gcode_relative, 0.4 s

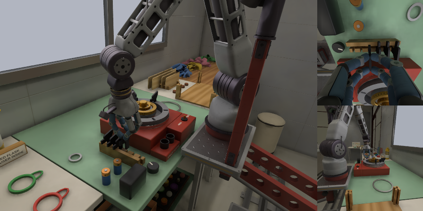R 555 328 99, 1 -17 -98, 100 2 1, 0, tips 18 -8 145, 18 8 145, -18 8 146, -18 -8 146. Base. Camera 182 788 486, 44 -79 -43, -85 -52 6

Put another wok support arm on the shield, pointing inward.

G91 G1 X-6.8 Y-39.0 Z59.8 A0.2 B-0.1 C-15.1 S0.6
